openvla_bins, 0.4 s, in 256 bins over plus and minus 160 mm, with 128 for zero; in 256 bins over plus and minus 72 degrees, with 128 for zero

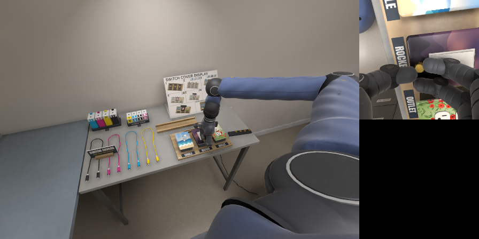R 157 129 917, 0 73 69, -11 -68 72, 1, tips 0 -14 159, 15 14 161, -15 4 157. Base. Head -32 43. Camera 1643, 0 -73 -69

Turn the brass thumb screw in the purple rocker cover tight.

126 126 131 128 78 82 24 128 124 128 128 132 128 128 136 130 128 128 128 128 128
